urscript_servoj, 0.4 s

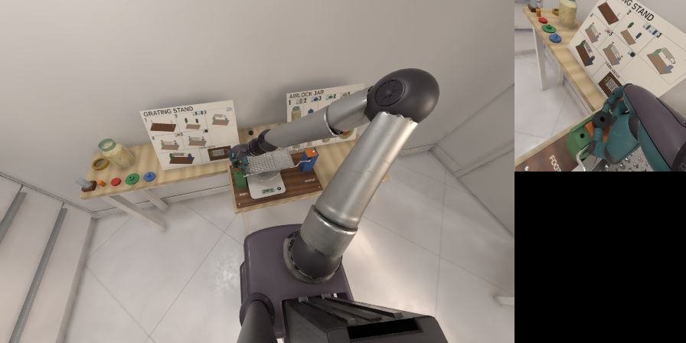R joints 34 40 54 120 0 8 -30, 447 193 144, -17 21 -96, 76 65 0, 14, tips 17 27 106, 17 66 108, 6 45 62, -10 42 56, -22 42 51. Torso joints 696. Base. Camera 11 147 778, 53 -5 -84, -10 -99 0
servoj([0.5882, 0.7045, 0.9400, 2.0903, -0.0010, 0.1390, -0.5207])
rq_move(219)
set_thumb([0.017, 0.027, 0.106])
set_index([0.017, 0.066, 0.108])
set_middle([0.006, 0.045, 0.062])
set_ring([-0.010, 0.042, 0.056])
set_little([-0.022, 0.042, 0.051])
set_torso([0.696])
set_base([0.000, 0.000, 0.0000])

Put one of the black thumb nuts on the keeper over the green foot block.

servoj([0.5833, 0.7074, 0.9334, 2.0928, -0.0008, 0.1291, -0.5194])
rq_move(223)
set_index([0.018, 0.065, 0.108])
set_middle([0.006, 0.045, 0.063])
set_little([-0.021, 0.041, 0.051])
set_base([0.000, 0.000, -0.0001])
